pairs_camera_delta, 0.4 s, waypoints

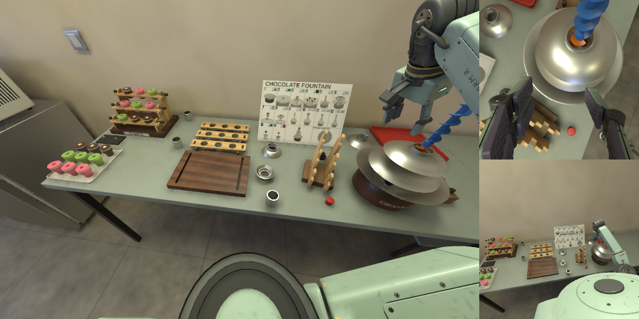R 449 -103 437, 42 56 71, 24 69 -68, 60. Base. Camera 550, 0 -70 -71

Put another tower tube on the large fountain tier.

position x=-98 y=+38 z=+64 rotation rx=+0.0 ry=+15.2 rz=+21.1 | base forward=+0 left=+0 turn_left=+0.0
